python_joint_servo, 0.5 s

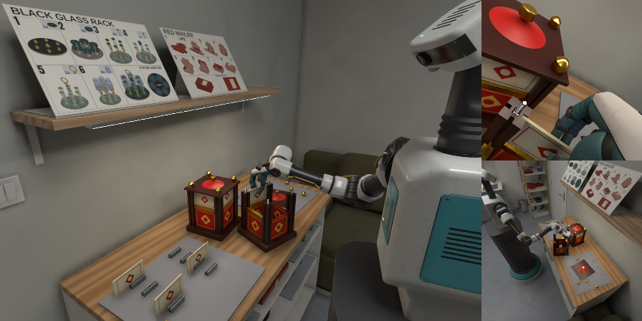R joints 11 49 95 26 -70 36, 489 -543 201, 7 -4 -100, 86 -51 8, 14, tips 15 32 124, 24 61 125, 6 61 125, -10 40 62, -22 39 58. Torso joints 443. Base. Camera 178 516 724, 33 -89 -33, -94 -35 0
arm.servo_j([0.196, 0.857, 1.658, 0.458, -1.221, 0.626])
arm.gripper.move(0.014)
arm.move_thumb(0.015, 0.032, 0.124)
arm.move_index(0.024, 0.061, 0.125)
arm.move_middle(0.006, 0.061, 0.125)
arm.move_ring(-0.010, 0.040, 0.062)
arm.move_little(-0.022, 0.039, 0.058)
torso.move(0.443)
base.move(0.000, 0.000, 0.000)

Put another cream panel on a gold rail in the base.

arm.servo_j([0.279, 0.870, 1.737, 0.477, -1.367, 0.632])
arm.gripper.move(0.015)
arm.move_thumb(0.015, 0.032, 0.125)
arm.move_index(0.024, 0.062, 0.126)
arm.move_middle(0.006, 0.062, 0.126)
arm.move_ring(-0.010, 0.040, 0.066)
arm.move_little(-0.021, 0.039, 0.059)
